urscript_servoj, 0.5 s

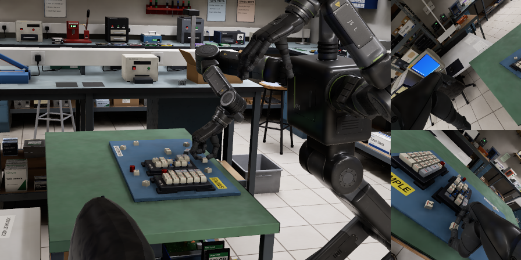R joints 101 41 -119 136 38 -76 105, 382 -124 22, -1 0 -100, 100 4 -1, 4, tips 18 32 106, 18 60 108, 6 43 70, -9 40 62, -21 40 56. L joints 124 71 -68 90 88 -105 18, 419 443 412, 0 0 -100, -100 0 0, 96, tips 15 12 123, 21 -106 124, 4 -106 125, -13 -107 122, -28 -104 102. Torso joints 251. Base. Camera 909 1575 589, -27 -93 -25, -96 27 4
servoj([1.7662, 0.7191, -2.0766, 2.3750, 0.6553, -1.3262, 1.8405]) # right
rq_move(243) # right
set_thumb([0.018, 0.032, 0.106]) # right
set_index([0.018, 0.060, 0.108]) # right
set_middle([0.006, 0.043, 0.070]) # right
set_ring([-0.009, 0.040, 0.062]) # right
set_little([-0.021, 0.040, 0.056]) # right
servoj([2.1654, 1.2472, -1.1852, 1.5742, 1.5300, -1.8365, 0.3151]) # left
rq_move(0) # left
set_thumb([0.015, 0.012, 0.123]) # left
set_index([0.021, -0.106, 0.124]) # left
set_middle([0.004, -0.106, 0.125]) # left
set_ring([-0.013, -0.107, 0.122]) # left
set_little([-0.028, -0.104, 0.102]) # left
set_torso([0.251])
set_base([0.000, 0.000, 0.0000])

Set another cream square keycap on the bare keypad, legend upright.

servoj([1.9595, 0.7670, -2.1326, 2.1275, 0.9844, -0.7500, 1.0653]) # right
rq_move(255) # right
set_thumb([0.018, 0.038, 0.104]) # right
set_index([0.020, 0.053, 0.105]) # right
set_middle([0.006, 0.043, 0.066]) # right
set_ring([-0.009, 0.040, 0.058]) # right
set_little([-0.021, 0.041, 0.052]) # right
set_base([0.000, 0.000, 0.0002])
